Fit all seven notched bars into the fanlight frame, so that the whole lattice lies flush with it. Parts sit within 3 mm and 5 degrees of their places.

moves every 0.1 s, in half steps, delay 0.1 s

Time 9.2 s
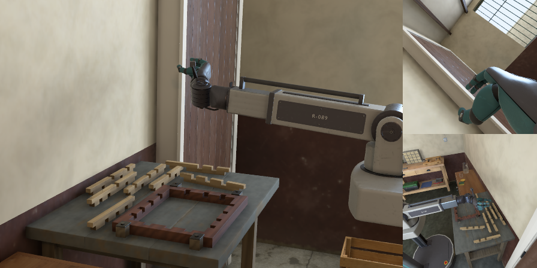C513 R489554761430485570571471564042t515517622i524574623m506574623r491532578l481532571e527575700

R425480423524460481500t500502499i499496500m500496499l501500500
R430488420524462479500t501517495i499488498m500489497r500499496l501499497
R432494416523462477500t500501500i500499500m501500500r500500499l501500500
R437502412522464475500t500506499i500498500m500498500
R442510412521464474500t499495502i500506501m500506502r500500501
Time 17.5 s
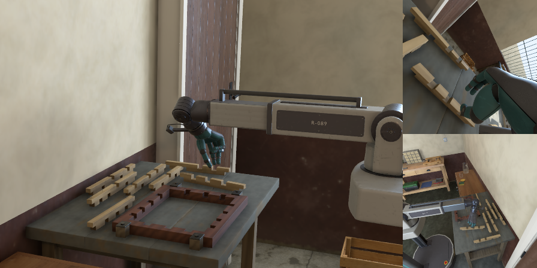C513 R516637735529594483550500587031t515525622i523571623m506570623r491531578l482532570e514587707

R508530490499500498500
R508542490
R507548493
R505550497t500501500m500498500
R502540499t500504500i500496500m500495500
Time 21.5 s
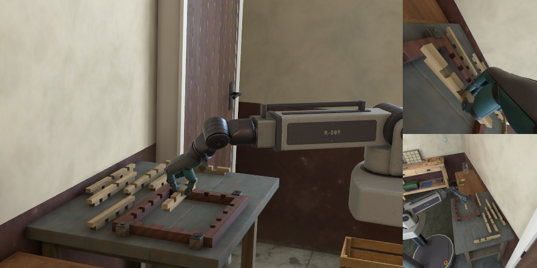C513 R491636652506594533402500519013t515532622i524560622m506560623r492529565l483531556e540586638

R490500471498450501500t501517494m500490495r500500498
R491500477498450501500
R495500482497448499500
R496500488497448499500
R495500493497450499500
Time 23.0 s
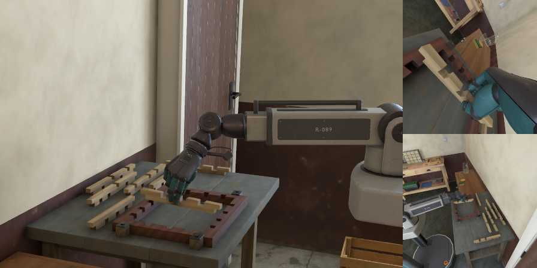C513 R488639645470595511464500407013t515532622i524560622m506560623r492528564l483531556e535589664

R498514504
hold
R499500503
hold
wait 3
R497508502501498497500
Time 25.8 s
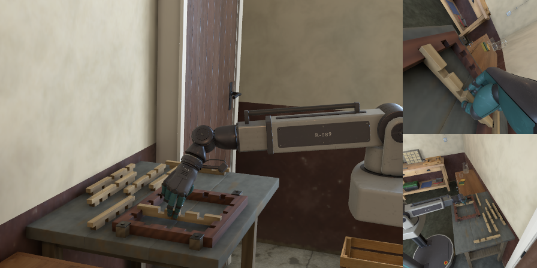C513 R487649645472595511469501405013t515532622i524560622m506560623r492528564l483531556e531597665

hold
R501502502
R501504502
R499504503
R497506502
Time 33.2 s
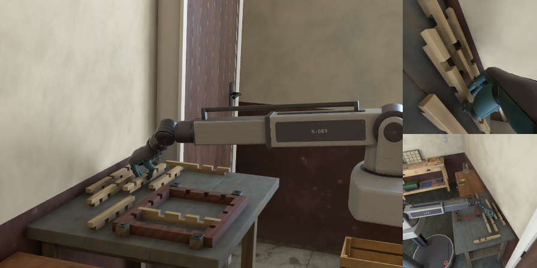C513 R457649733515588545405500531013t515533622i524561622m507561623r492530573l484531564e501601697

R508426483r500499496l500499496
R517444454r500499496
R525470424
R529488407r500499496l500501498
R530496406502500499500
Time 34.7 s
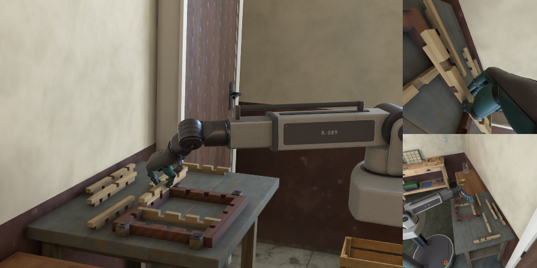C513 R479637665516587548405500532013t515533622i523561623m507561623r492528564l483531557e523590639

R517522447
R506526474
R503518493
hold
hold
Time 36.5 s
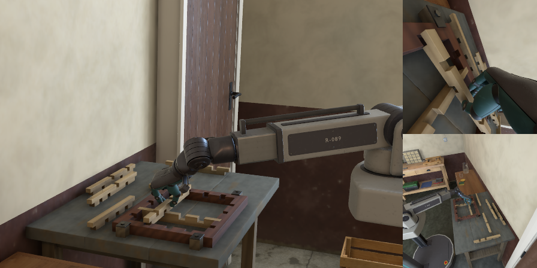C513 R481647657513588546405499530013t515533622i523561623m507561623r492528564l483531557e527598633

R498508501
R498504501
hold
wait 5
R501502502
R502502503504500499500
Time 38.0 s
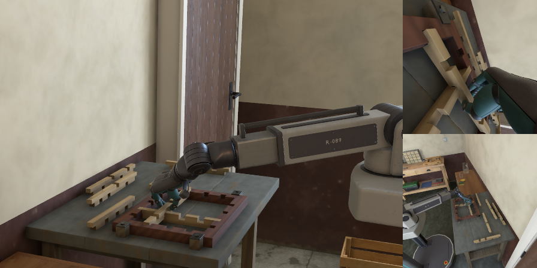C513 R481649657513587548405498530013t515533622i523561623m507561623r492528564l483531557e527600632

R500506500
R499508503
R499508503497500499500
R499506503
R499506503
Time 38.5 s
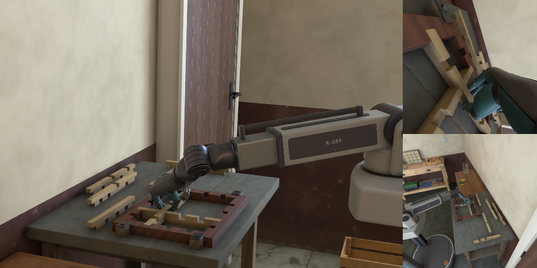C513 R481651657513587547405498530013t515533622i523561623m507561623r492528564l483531557e527602633

R499506503
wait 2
Rt501508498i500496499m499495498r500500499
R499502503t501500500i501500500m500499500r500500499l500500499
Rt500499500i500501500m500501500r499500500l500500499
Rr499500500l500500501
Rt500499500i499501500m500501500r500500501l500500501
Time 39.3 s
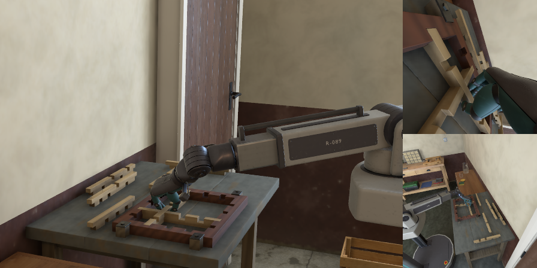C513 R481652657513587547405498530017t515531622i524563623m507563623r492528565l483531556e526602633

Ri500501500m500501500r501500500
Rt500496500i500504500m500504500
R499498503r500500499
R499482503m500504500r500500502l500500502
R501464504498502501500t500499500r499500505l500499506
R502444518497506502500r499502509l500499508
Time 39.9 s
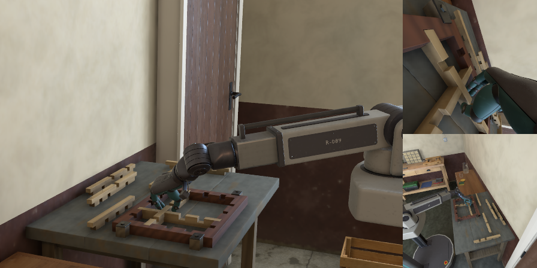C513 R482648658513587547405498531025t515527622i524567623m507568623r492528567l483531559e527599633

R503430539492514503500t500499500i500501500l500500506
R507444566486522505500t500497500i500503500m499503500r500501505l500501504
R510466585485530506500r500501503l500501502
R512486591484532509500i500503500r500501504l500502506
R512494591484532509500
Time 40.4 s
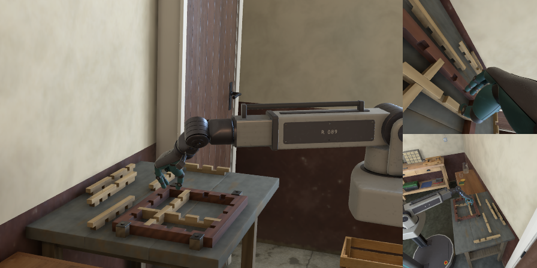C513 R484636675517593533414498551030t515525622i524570623m506571623r492530576l482531566e526587648

R512500591485532510500
R512500591485534510500
R512500591486534512500
R513500593487532514500l500500501
R515498592489532515500
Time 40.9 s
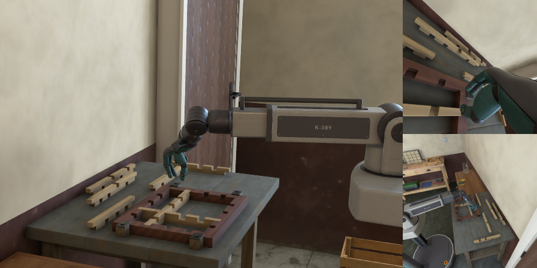C513 R488636699514598514434499575031t515525622i524571623m506571623r492531578l482532570e527585670

R514498590489532515500
R514500590489532515500
R514500590491532516500
R515500592492534517500
R515500589492534517500
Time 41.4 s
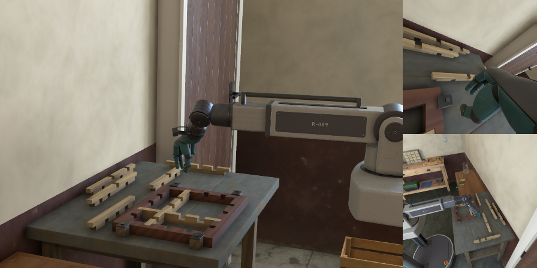C513 R491636720502600502457499591031t515524622i524571623m506571623r492531578l482532570e529585686

R515500589495532518500
R514500587497532517500
R516500586497532517500
R515500589498532518500
R514500587499532520500
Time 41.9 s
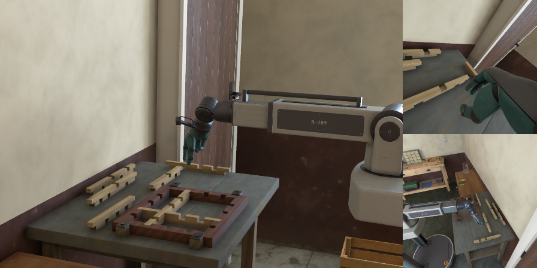C513 R496636747483599498491500600031t515524622i524571623m506571623r492531578l482532570e532586708

R515502585501534519500
R515502585501534519500
R514504587504532519500
R513510583505532518500
R513518576504530517500
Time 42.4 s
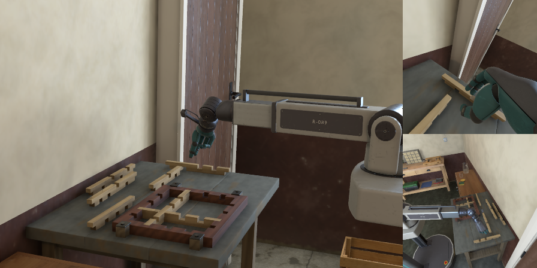C513 R499637770466594508522500598031t515524622i524571623m506571623r492531578l482532570e534589724

R510526556504522512500
R505532533503512508500
R502522513502506503500
hold
R498502501
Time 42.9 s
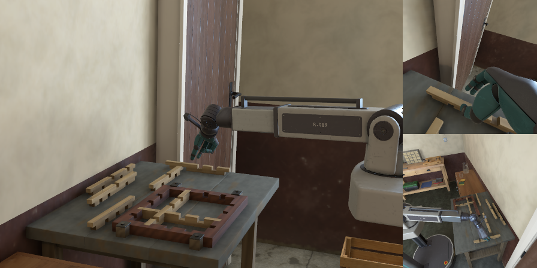C513 R501642779461591514533500594031t515524622i524571623m506571623r492531578l482532570e534595730

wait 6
R499500498
hold
hold
hold
R499506498499500498500
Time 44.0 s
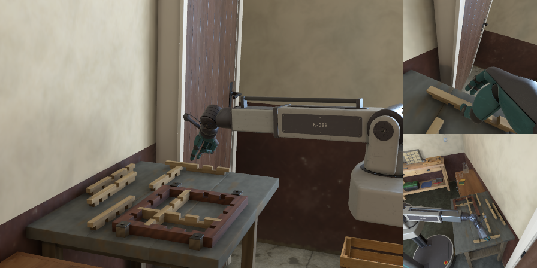C513 R501642779461591514533500595031t515524622i524571623m506571623r492531578l482532570e534595730

R499516496
R499530496499500498500
R501540497t500502500m500497499
R500536500t500505500i500497500m500494499
R500526500
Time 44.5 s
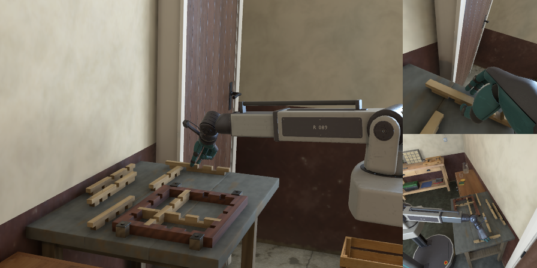C513 R501649778462592513533500595030t515525622i524571623m506569623r492531578l482532570e534600729

R500514500t500505500i500497500m500496500
R498506501t500504500i500496500m500496500
R499504503t500504500m500496500
Rt500504500i500496500m500496500
Rt500499500i500496500m500501500
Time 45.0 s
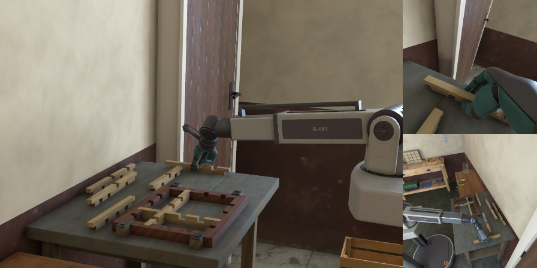C513 R501652778462592513533500595017t515532622i524565623m506563623r492531578l482532570e534603729

Rt500499500i500496500
Ri500496500
Rt500501500i500501500
R500498500t501508498i499498500m500497499r500500498l500500499
R500482500t501514495i499495499m500493498r500499496l501499497
R499462498t502517493i499492498m500492497l502499496
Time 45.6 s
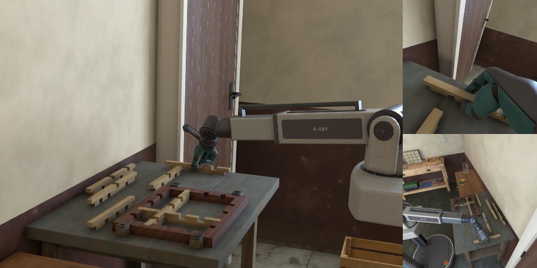C513 R501652778462592513533500595017t515531622i524563623m506564623r492531578l482532570e534603729

R498440487t502515494i499491498m500492497r500499496l502499496
R499428467499500498500t502515495i499491498m500491497r500499496l502499496
R499446435r500499496l501499496
R497474407r500499496l501499496
R498492395t502516494r500499496l501499496
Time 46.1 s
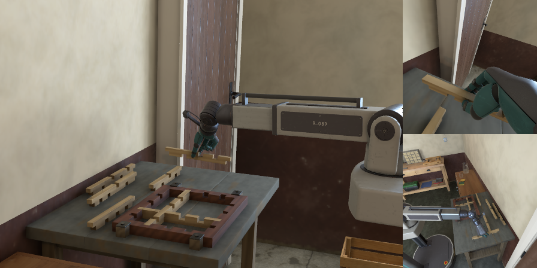C513 R501638770463592513533500595013t515533622i524561623m507562623r492530573l484530564e534591722

R497500390m499493497r500499496
R498502392499500498500r500499496l500500498
R498502392r500499496
R497502393
R497504390498498497500r500500496l500501499
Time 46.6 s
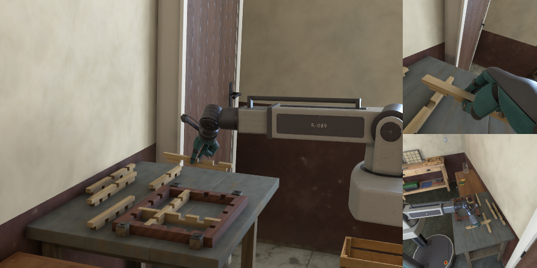C513 R500636737463592513533499594013t515533622i524561622m506562623r492528568l484530559e536590691

R498502392
R497502390
R497502393
R497502393
R498502392
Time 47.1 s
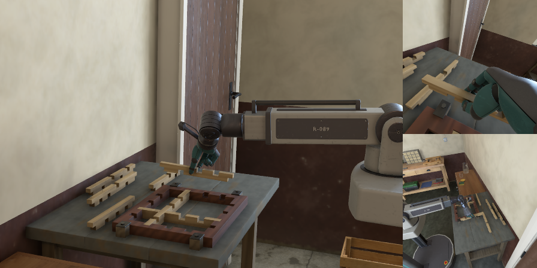C513 R500636707464592513532499595013t515533622i524561622m506562623r492528565l483531557e536590667

R498504392496500498500
R497508393
R496514406
R498524433
R498528462
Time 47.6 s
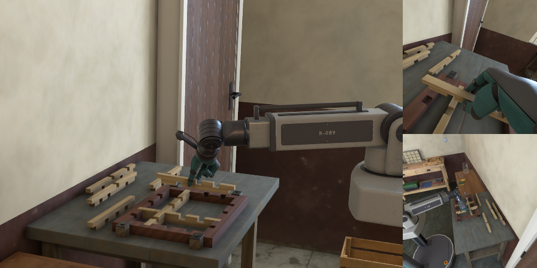C513 R499639680464593513533500595013t515533622i524561622m506562623r492528565l483531557e536592646

R498518487
hold
R499502503
hold
hold
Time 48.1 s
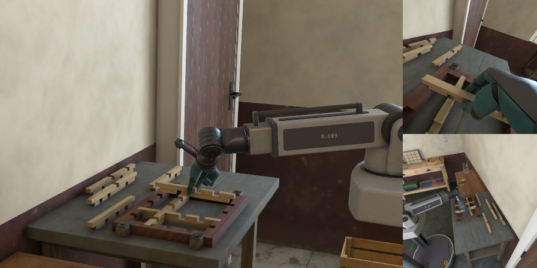C513 R499642676465593512532500595013t515533622i524561622m506562623r492528565l483531557e536594645

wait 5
R501498504
Rt503516494i499493498m500492496r500501498l500501500
R499500503
hold
R498500504501500497500
R497504507498504494500
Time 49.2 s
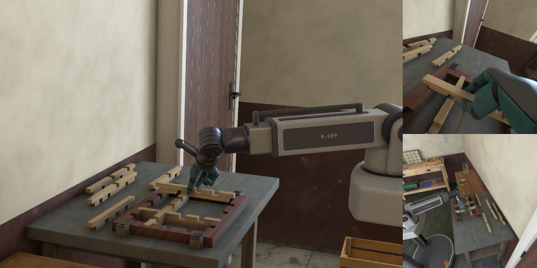C513 R499642677465593512532500595013t516533622i524561623m507561622r492529564l483531557e535594645

R497508507497508492500
R499510506498506494500
R499510503
R499514503
R499516503
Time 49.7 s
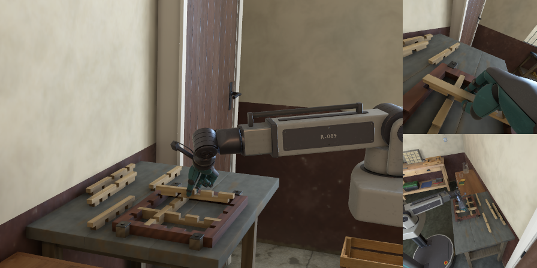C513 R499644677469594512536500593013t516533622i524561623m507561622r492529564l483531557e532596646

R499516503
R499516503
R499512503
R498510501
hold
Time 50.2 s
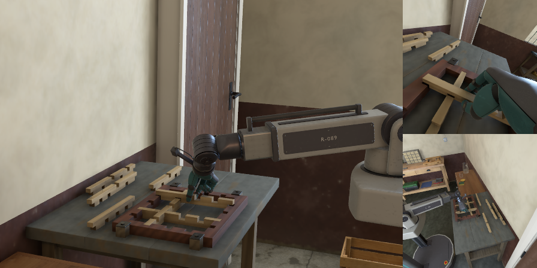C513 R499648677469594512536499593013t516533622i524561623m507561622r492529564l483531557e532598646

hold
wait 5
R499500503499500498500
R498502501499498496500
R501502502499498496500
R501502504
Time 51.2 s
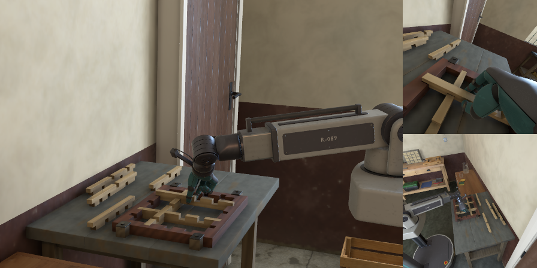C513 R499649677471595512535499594013t515533622i524561623m507561622r492529564l483531557e532599646

R499502506
R497502502
R497504502
R499506503
R499508503
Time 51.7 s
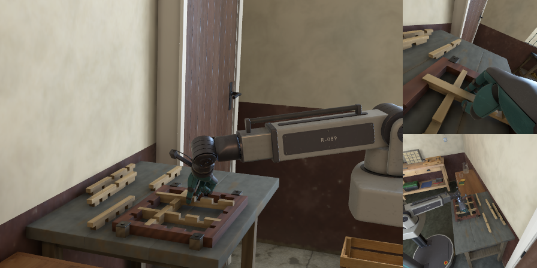C513 R499650677471595512535499594013t515533622i524561623m507561622r492529564l483531557e531599646

R499508503
R499508503
R499508503499500503500
R499506503
hold
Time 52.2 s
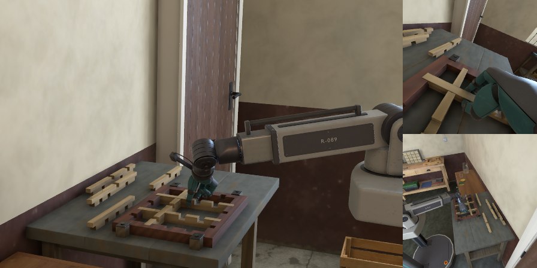C513 R499652677470595512535500594013t515533622i524561623m507561622r492529564l483531557e532601646

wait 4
Rt501508497i499496499m499496498
Rt500501500i499500500m499500500r499500500
Rt500499500i500501500m500501500r500500501
Rr501500500
Rt500499500i500501500m501501500r500500499
Rm500501500r500500499
Rt500496500i500504501m500504500
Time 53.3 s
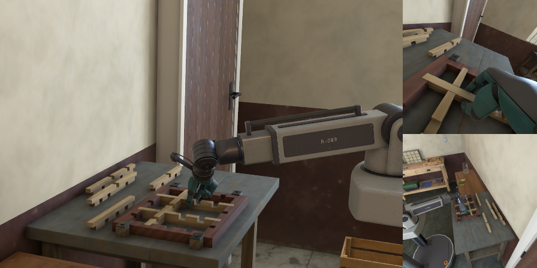C513 R499652677470595512535500594018t515531622i524563623m507563622r492529565l483531557e532601646

hold
R499490503i500504500m500502500r500500501l500500501
R499472503t500499500i500502500r499501505l500499505
R493450505499498498500m500501501r499501506l500500509
R484430509498490494500l500500506
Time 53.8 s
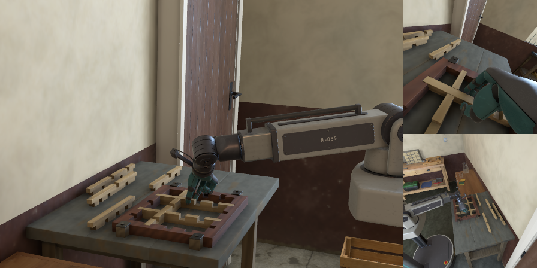C513 R498646677471595511534500594025t515527622i524567623m507566622r492529569l483531561e532596646

R471432515498480489500t500498500i500502500m500503501r500500506l500501508
R460458520496472488500i500503500m500503500r500500505
R453480523497468485500t500498500l500501506
R448492524499466484500r500501502l500501502
R450498522499466484500t500499500r500501501l500501502
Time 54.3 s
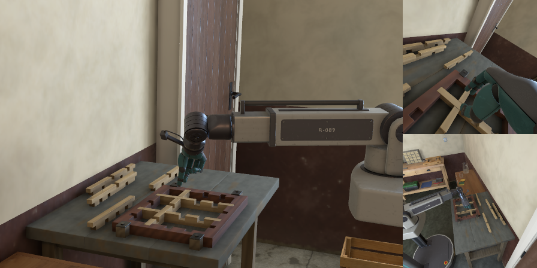C513 R488636682482598502509499600030t515525622i524570624m507570623r492530577l482532569e523586653

R451500524500468486500r500501501l500501502
R450500522501468484500
R450500522501466484500
R452500521503466486500
R453500520504466485500
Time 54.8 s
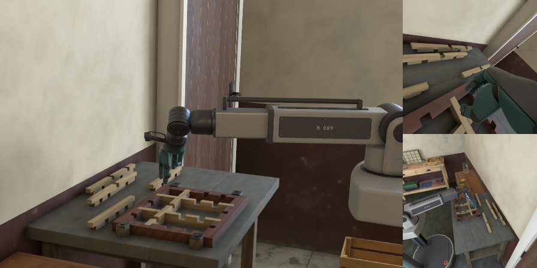C513 R475636687498600500478500598030t515525622i524570624m507570623r492531578l482532570e511585660

R452500521505468487500
R452500521505468487500
R452500518507466485500
R450498520508466487500
R452500521508468487500
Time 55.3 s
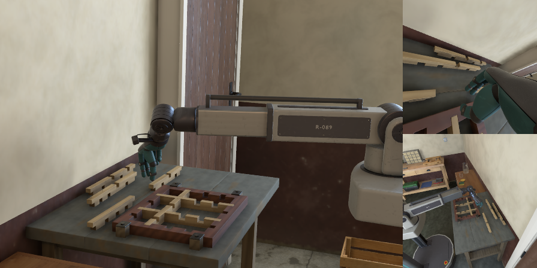C513 R464636692510599506451500587030t515525622i524570624m507570623r492531578l482532570e501585664

R453500520511468488500
R452500518511466488500
R452500518512466489500
R455500519513466491500
R455500519513466491500
